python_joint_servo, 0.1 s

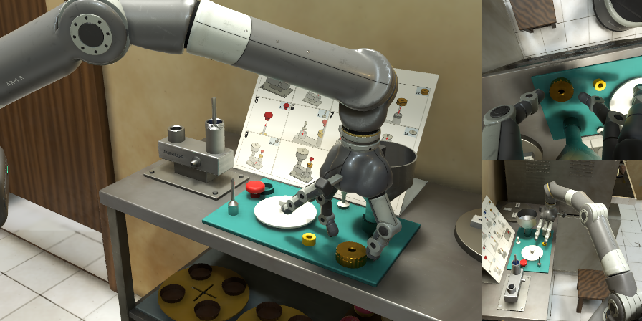R joints 33 57 12 52 -31 84 -159, 718 -324 61, 4 5 -100, -35 94 3, 64, tips 0 -45 176, 30 125 157, 0 42 178, -30 125 157. Torso joints 660. Base. Camera 261 -991 562, 32 85 -41, 93 -36 -1
arm.servo_j([0.569, 0.993, 0.201, 0.912, -0.537, 1.461, -2.772])
arm.gripper.move(0.064)
arm.move_thumb(0.000, -0.045, 0.176)
arm.move_index(0.030, 0.125, 0.157)
arm.move_middle(0.000, 0.042, 0.178)
arm.move_ring(-0.030, 0.125, 0.157)
torso.move(0.660)
base.move(0.000, 0.000, 0.000)

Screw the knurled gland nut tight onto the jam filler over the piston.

arm.servo_j([0.570, 0.993, 0.203, 0.921, -0.534, 1.448, -2.765])
arm.move_index(0.030, 0.125, 0.156)
arm.move_ring(-0.030, 0.124, 0.157)
